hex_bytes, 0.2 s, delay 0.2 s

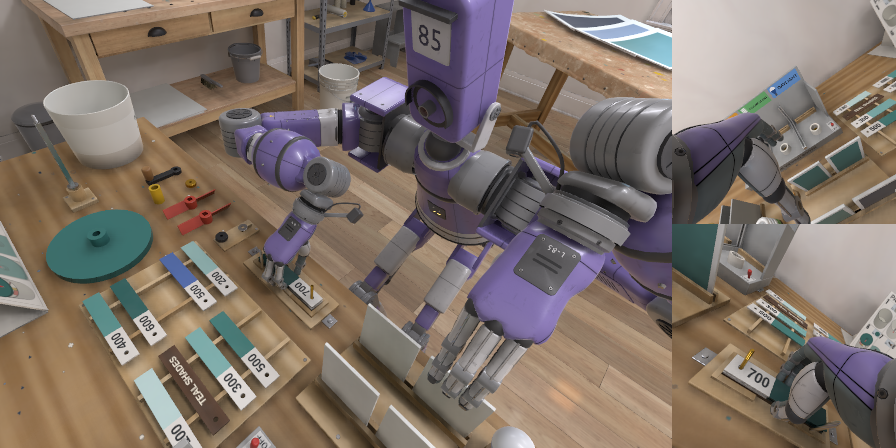R -56 607 450, -2 100 -1, -72 -2 -70, 28, tips 15 24 124, 24 67 125, 7 68 125, -10 42 56. L 163 333 179, 0 100 0, 69 0 72, 96, tips 15 12 123, 21 -106 124, 4 -106 125, -13 -107 122. Base. Camera 632, 5 71 71, 100 -7 0

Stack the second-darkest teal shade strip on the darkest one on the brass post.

7A98B365F800800800AD180080080080080080080080080080080781A800800800800800800000800800800800800800800800800800800800800800800
